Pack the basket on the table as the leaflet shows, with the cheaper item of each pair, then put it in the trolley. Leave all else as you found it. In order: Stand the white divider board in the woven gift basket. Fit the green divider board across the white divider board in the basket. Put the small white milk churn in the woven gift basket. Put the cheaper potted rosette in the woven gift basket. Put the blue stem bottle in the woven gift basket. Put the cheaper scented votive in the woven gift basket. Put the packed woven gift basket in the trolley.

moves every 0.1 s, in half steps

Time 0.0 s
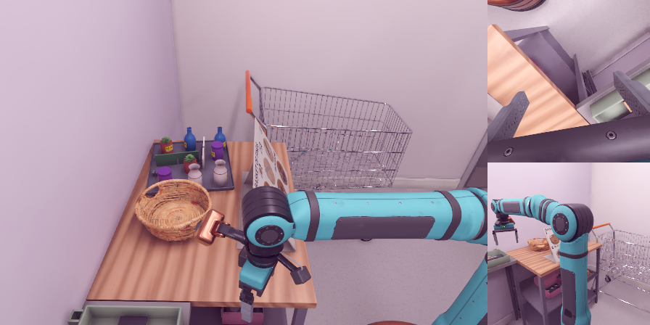C535 R512658353500600500456500410110

R503498501
E507510
E525535
E550569
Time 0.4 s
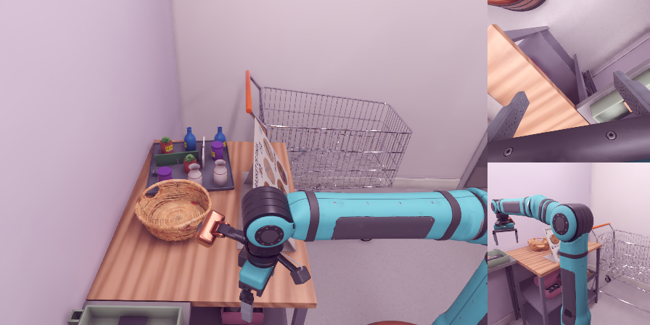C535 R512658353500600500456500410110

E572599
E583615
E581613
E565591
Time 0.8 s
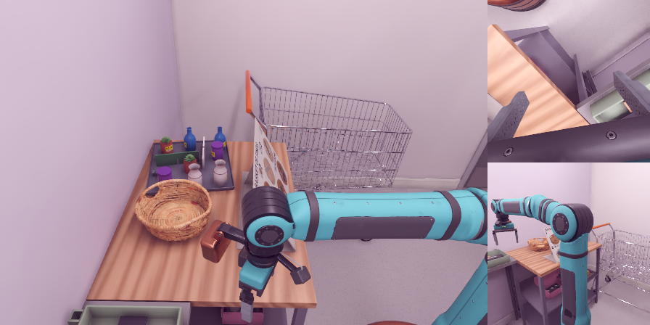C535 R512658353500600500456500410110

E541556
hold
hold
hold
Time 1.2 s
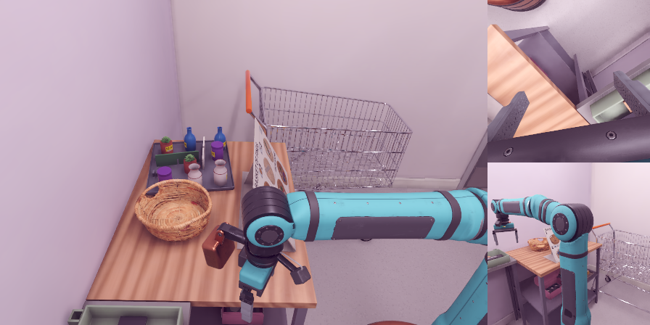C535 R512658353500600500456500410110

hold
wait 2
R512492512501498502497
R526484525500498504489
R546472549502494508500
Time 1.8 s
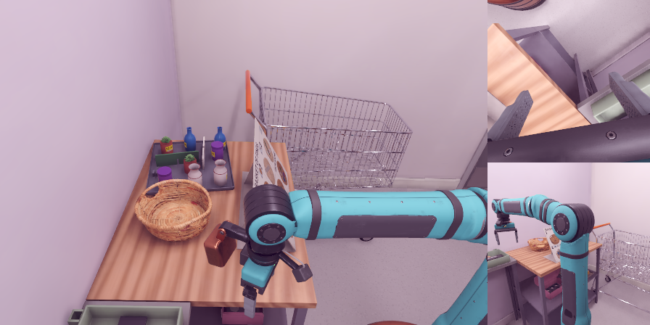C535 R514658355499600500457500410099

R562462566503492512490
R575454580504490514500
R580452587504490514491
R582452591505490513500
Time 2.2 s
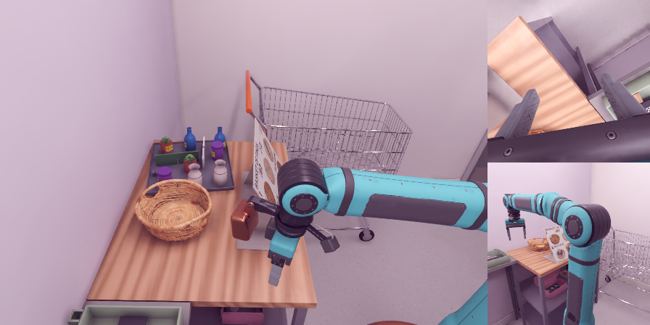C535 R526650368492600501462498408080

R583452592505490513491
R584450590506490515500
R584450590506490515491
R582450590505490515500
